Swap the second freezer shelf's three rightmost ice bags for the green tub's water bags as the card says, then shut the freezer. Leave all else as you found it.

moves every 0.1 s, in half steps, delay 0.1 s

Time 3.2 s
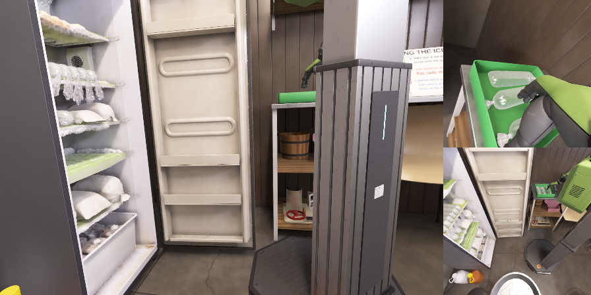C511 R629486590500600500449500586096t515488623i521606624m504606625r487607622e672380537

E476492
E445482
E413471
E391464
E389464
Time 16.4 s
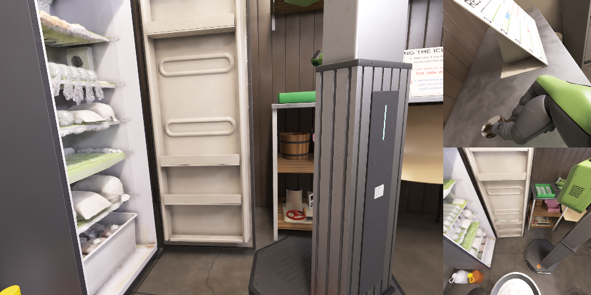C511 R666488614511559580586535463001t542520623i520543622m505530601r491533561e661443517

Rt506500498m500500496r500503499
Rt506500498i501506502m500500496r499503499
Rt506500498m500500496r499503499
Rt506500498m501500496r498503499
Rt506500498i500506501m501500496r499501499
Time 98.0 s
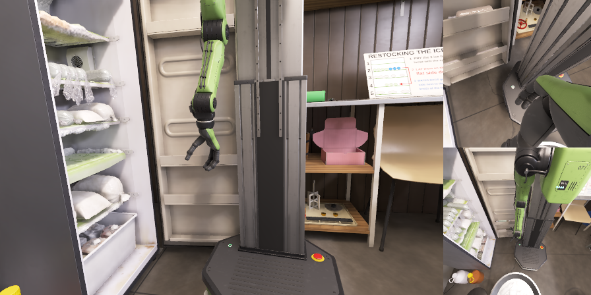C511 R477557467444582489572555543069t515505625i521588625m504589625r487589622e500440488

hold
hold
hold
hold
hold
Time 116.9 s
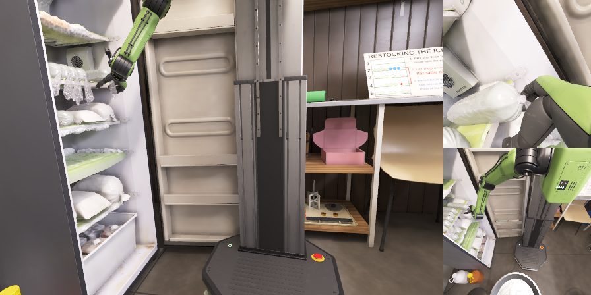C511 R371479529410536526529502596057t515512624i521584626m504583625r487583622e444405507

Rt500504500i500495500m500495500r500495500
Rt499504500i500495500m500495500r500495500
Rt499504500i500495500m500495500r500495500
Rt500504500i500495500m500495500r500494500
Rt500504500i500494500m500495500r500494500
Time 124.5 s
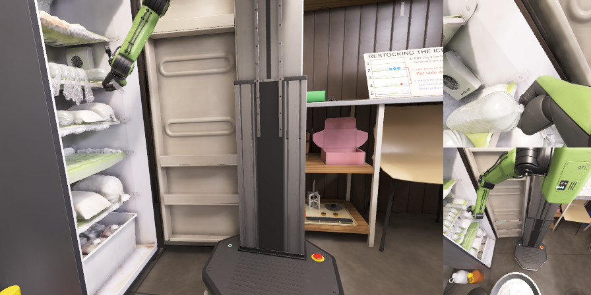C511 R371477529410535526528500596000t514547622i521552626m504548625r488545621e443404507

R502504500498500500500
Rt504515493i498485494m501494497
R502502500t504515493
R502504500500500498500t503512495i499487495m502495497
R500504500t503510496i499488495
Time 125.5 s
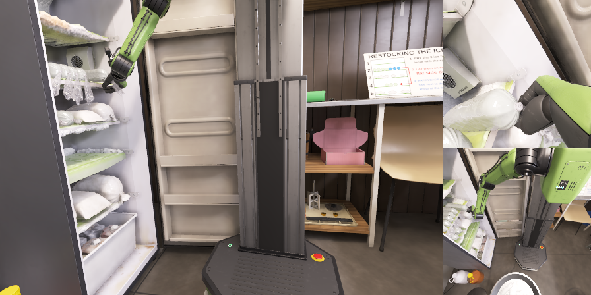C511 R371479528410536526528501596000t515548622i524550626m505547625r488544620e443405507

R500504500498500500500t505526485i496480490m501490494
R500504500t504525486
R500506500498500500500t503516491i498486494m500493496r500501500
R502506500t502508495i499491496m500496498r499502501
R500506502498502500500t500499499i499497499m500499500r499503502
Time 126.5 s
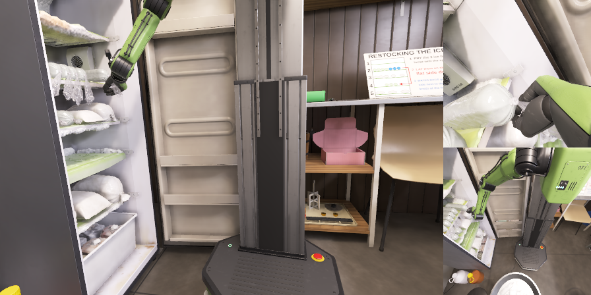C511 R371482529411537526529504596000t514547621i524551626m503547625r488548621e444407506

hold
hold
Ri500499500
Rt498495501i501500500
Rm499503501
R502500500t498492502i500505501m499506502r499504501
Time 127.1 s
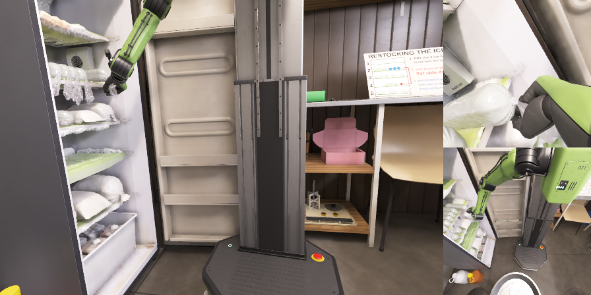C511 R371482529411537525529504596000t514546620i524551626m503548624r488550621e444406506

Rt497477504i502517503m498519504r499514502
Rt498463503i502533503m499530503r499532501
Rt500464501i501536502m499536500r500533499
R500500500i500526500m501524498
Rt502489499i498515497r501512499
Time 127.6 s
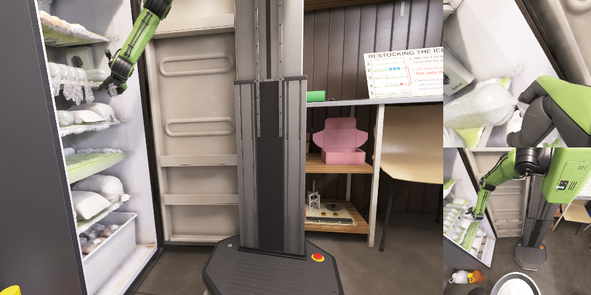C511 R371482529411537525529504596058t512509624i525581629m502583628r487582622e444406506

Rt502497500i497507497m502503498
Rm501501499
Rt501501501i498501499
Ri499499499
hold
hold
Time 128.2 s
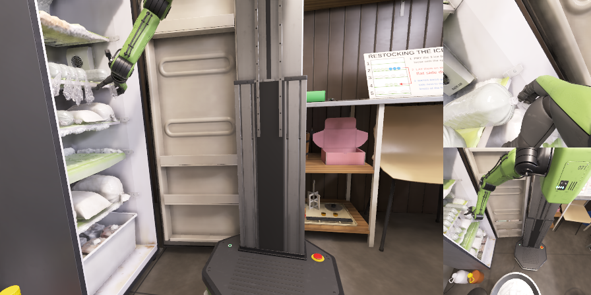C511 R371482529411537526529504596070t514504624i521589626m503589625r488589622e444407506

Rt501501501m501499500
hold
Rt501501500
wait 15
R518498491
R534496481500498500500
R544494477500496498500
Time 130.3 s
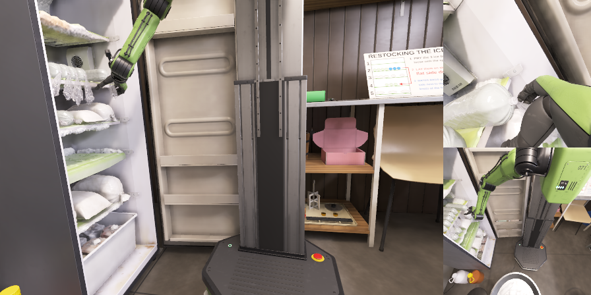C511 R373482527411537525529504596069t515505624i521589626m504588625r488589622e445405508

R540488480
R533478484504496501500
R522466488509496502500
R513458493511496503500
R505456497512494505500
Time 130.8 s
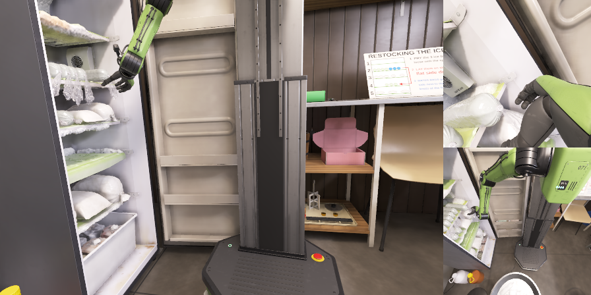C511 R382476523410536523525501597069t515505624i521589626m504588625r488589622e444399512

R496458501512494505500
R486464503511496503500
R475478506509496502500
R465490509504498501500
R466498511
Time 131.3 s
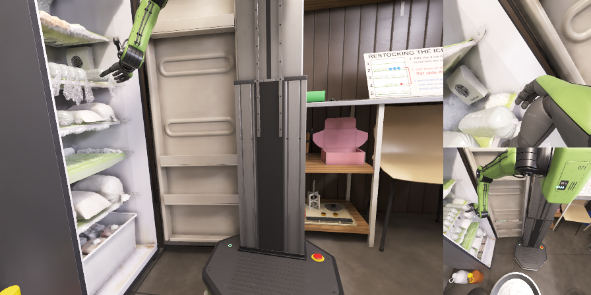C511 R377468524408531522521493597069t515505624i521589626m504588625r488589622e441395511

R467502510
R473502509
R477502508
R479502507
R479502507
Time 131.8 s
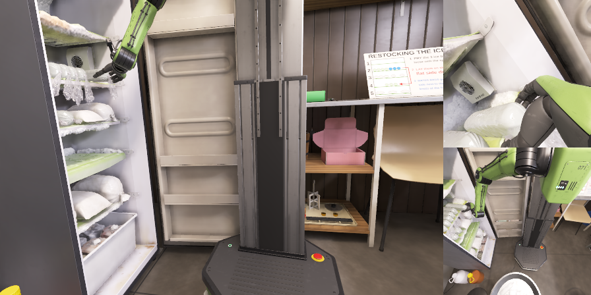C511 R371469526408531523521493597069t515505624i521589626m504588625r488589622e440397509

R477502508
R477502506
R477502508498500500500
R481502507
R488502503
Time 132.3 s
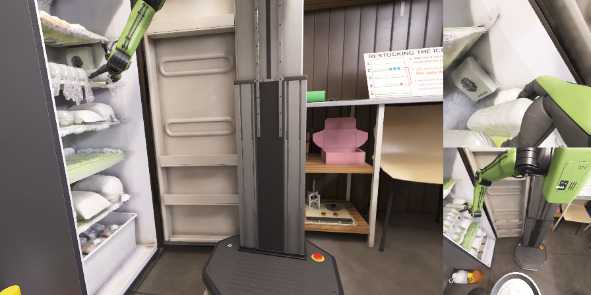C511 R365469528408532523522494597069t515505624i521589626m504588625r488589622e439398507

R496500501
R500500500500500500500
hold
Rt500505500i500497500m500496500r500497500
R502498500t500506500i500496500m500495500r500496500
Ri500496500m500495500
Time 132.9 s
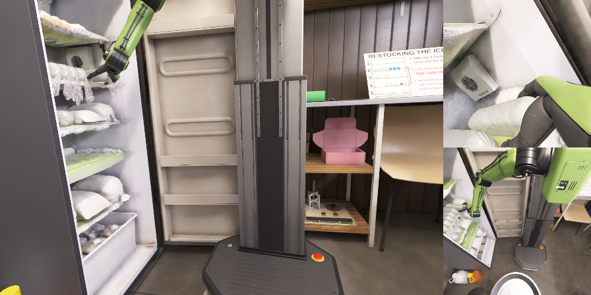C511 R364469528408532523522494597065t515507624i521588626m504587625r488588622e439399507

R500496500502500500500t500505500i500496500m500495500r500496500
R500496500t500504500i500496500m500495500r500495500
R500494500t500504500i500496500m500495500
R502494500500500502500t500504500i500495500m500495500r500495500
Rt500504500i500495500m500495500r500495500
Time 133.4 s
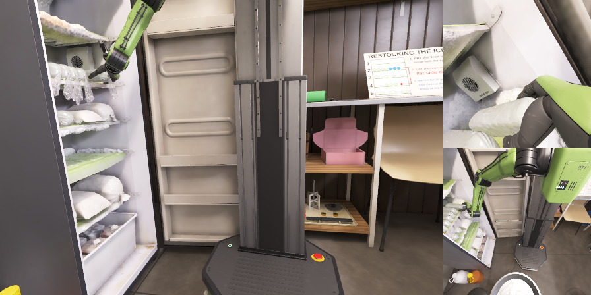C511 R364468528408531523522493597051t515514624i521581626m504579625r488582622e439398507

R500496500502500500500t500504500i500495500m500495500r500495500
R500496500t499504500i500495500m500495500r500494500
R500494500i500494500m500499500r500494499
Rt500506499i500496499m500498499r500494499
R502494500502500500500t502521496i499490498m500495498
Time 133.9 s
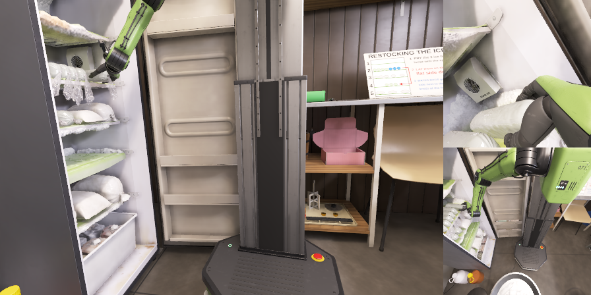C511 R364468528408531523521492597043t514516624i521575626m504574626r488573622e439397507

R502494500t504534490i499483496m500490497r500498500
R502492500502500501500t505536489i499480495m500489497
R502492500t505536488i500478494m500487496r500495499
R502490500502498501500i500477494
R500490500
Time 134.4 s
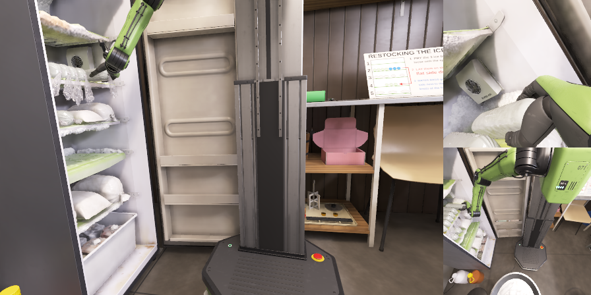C511 R364466528407530523521490597040t515520624i521575625m503574625r487569621e438397507

R500490500504500501500
R502490500
hold
hold
hold
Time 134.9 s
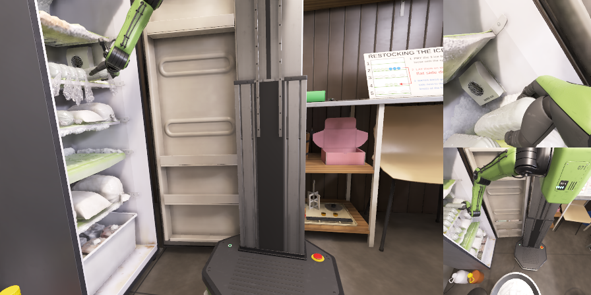C511 R364465528407529523521488597040t515520624i521575625m503574625r487568621e438396507

hold
hold
R501496498
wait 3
R504488499502498501500
R506482499505498503500
R510478498507498502500
R517478496509498502500
R536480489507498502500
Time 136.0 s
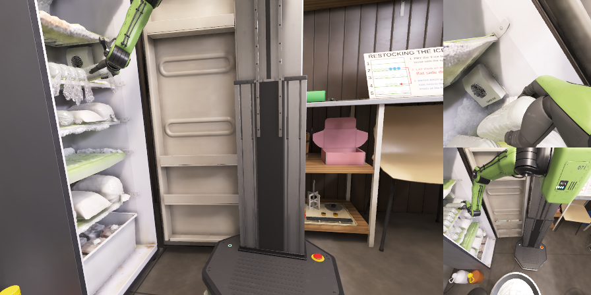C511 R365462528407528523519485597040t515520624i521575625m503573625r487568621e437393508

R555484482
R572488476t503536488
R584490473499500502500
R590492471494500501500
R592494471492502500500
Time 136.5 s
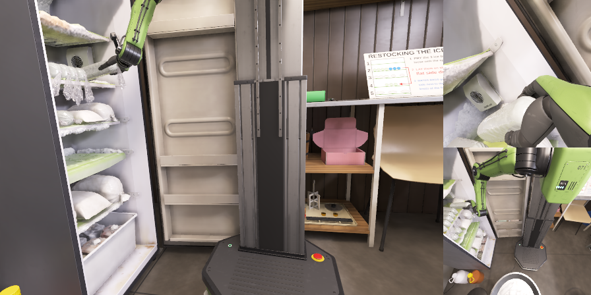C511 R381460523406527522519484597040t515520624i521575625m503573625r487568621e439389513

R591494469492504500500
R591494469493508498500
R590492473494510500500
R583492479490512500500
R565494488485512508500
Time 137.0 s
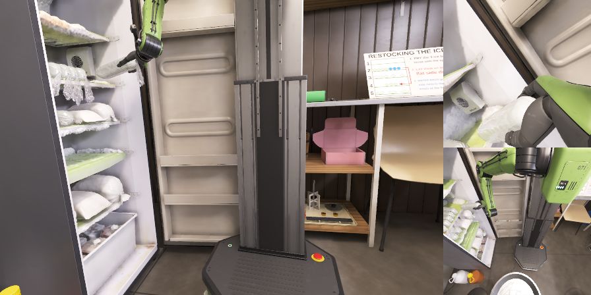C511 R405459516408531526524491597039t514520624i521575625m503573625r487568621e445390518

R544498493481510515500
R519498495487506514500
hold
hold
R502498500
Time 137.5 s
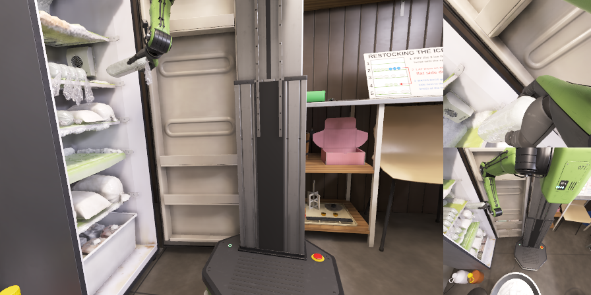C511 R412459515408528528530503595039t514520624i521575625m503573625r487568621e448391519

hold
R502500500
R502508500e500510500
R500518500e498520500
R502526500e500528500
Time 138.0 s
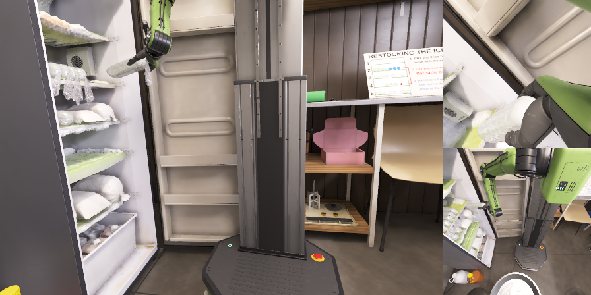C511 R412461515408528528530503595039t514520624i521575625m503573625r487568621e448394519

R502532500e500534500
R502540500e502542500
R502546500e502548500
R502552500e504552499
R502560500e506556499
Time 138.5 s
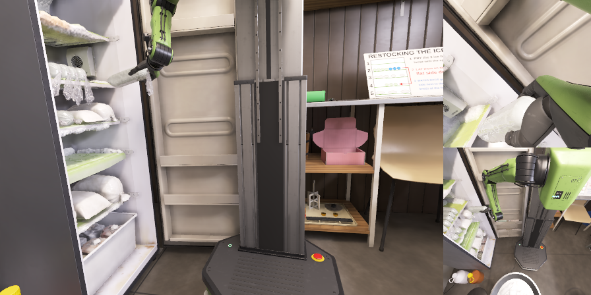C511 R412472515408528528530503595039t514520624i521575625m503573625r487568621e448405519

R501556498500500502500e504554499
R501550498e502550500
R502546500e500546500
R502544500e500544500
R502544500e498544500
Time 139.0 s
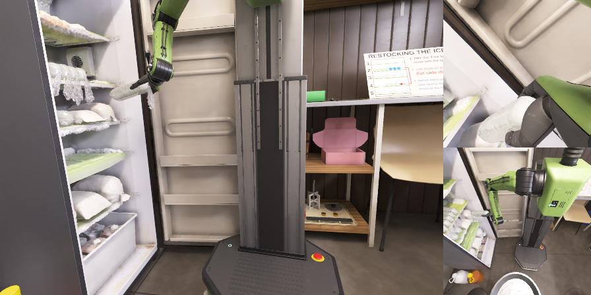C511 R412487515409528529531503595039t514520624i521575625m503573625r487568621e448418519

R502544500e500546500
R502546500e500546500
R502546500e500546500
R502548500e500548500
R502546500e500546500
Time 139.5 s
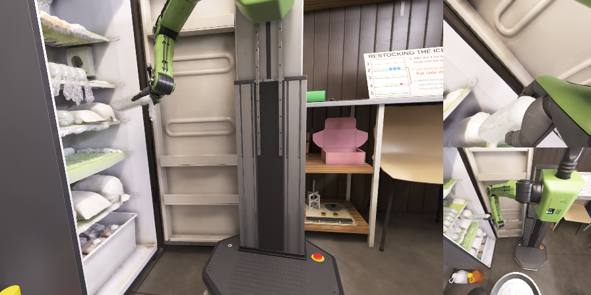C511 R412499515409528529531503595039t514520624i521575625m503573625r487568621e448431519

R501546498e500546500
R501546498t505536487m502488497r500498500e500546500
R502546500e500546500
R502546500e500546500
R502548500e500548500
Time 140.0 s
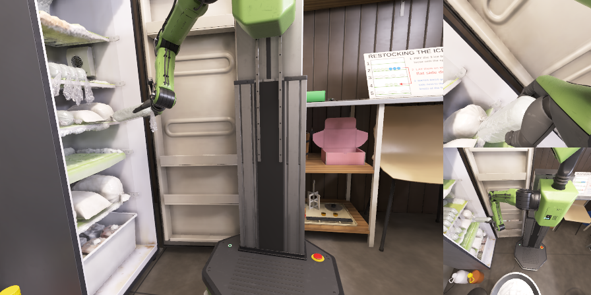C511 R412511515409528529531503595040t515520624i521575625m505574625r487568621e448443519

R502546500e500546500
R502546500e500546500
R502546500e500546500
R502544500e500546500
R502544500e500546500
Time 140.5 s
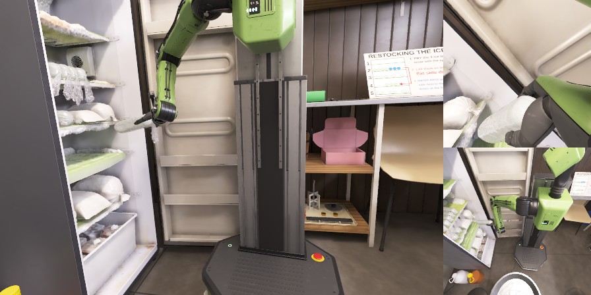C511 R412524515409528529531503595040t515520624i521575625m505574625r487568621e448456519

R501546498e500546500
R501548498e500548500
R502544500e500546500
R502538500e496540501
R502530500e494534500
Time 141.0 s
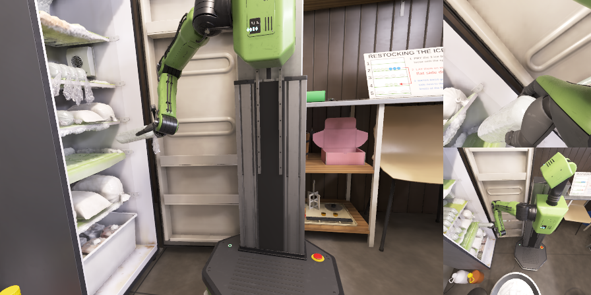C511 R412535515408528529531503595040t515520624i521575625m505574625r487568621e448468519

R502522500e498526500
R500512500
hold
R500498500
Rt506536488r501497500
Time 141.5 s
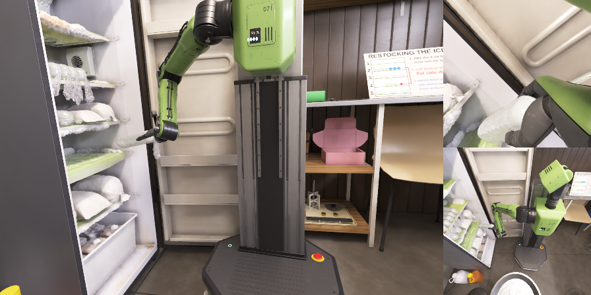C511 R412539515408528528530503595040t515520624i521575625m505574625r487568621e448472519

hold
hold
R472498511510496500500
R442498523518492498500
R425500531522490497500
